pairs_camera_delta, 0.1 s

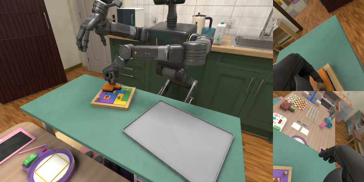R -193 -207 661, 0 84 54, -63 42 -65, 96, tips 15 -12 123, 21 106 124, 4 106 125, -13 107 122, -28 104 102. L -144 -50 836, -2 85 52, 97 14 -19, 3, tips 15 -32 124, 16 -56 126, 7 -45 63, -10 -42 57, -21 -40 55. Camera 460, 0 -85 -53

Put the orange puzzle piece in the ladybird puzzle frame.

R: position x=+0 y=+0 z=+0 rotation rx=+0.0 ry=+0.0 rz=+0.1 | L: position x=+2 y=+0 z=+0 grip=-3 thumb thumb_x=+1 thumb_y=-13 thumb_z=-4 index index_x=+2 index_y=+12 index_z=-4 middle middle_x=+0 middle_y=+0 middle_z=+0 ring ring_x=+0 ring_y=+0 ring_z=-1 little little_x=+1 little_y=+0 little_z=+0
